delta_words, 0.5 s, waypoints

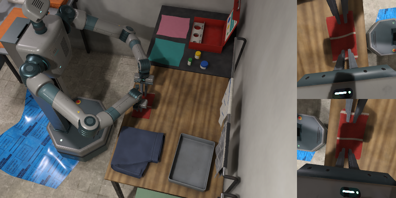R -98 1590 945, 5 98 21, 97 0 -22, 14. L -69 1590 1071, -5 98 -21, -98 0 22, 14. Base. Camera 2436, -2 84 54, 100 2 0

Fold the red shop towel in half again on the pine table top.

R right 1 down 29 L down 29 B500500500
